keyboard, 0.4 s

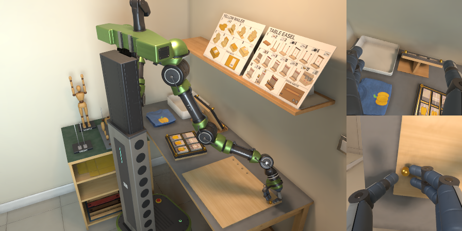R 503 1223 1155, 0 100 0, -64 0 77, 17, tips 0 -18 146, 12 16 147, -12 17 147. L -52 752 2035, 74 55 38, 52 -11 -85, 126, tips 0 75 145, 12 -74 147, -12 -74 147. Base. Camera 1268, -2 50 87, 100 3 0

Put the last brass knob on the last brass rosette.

R> d1 f12
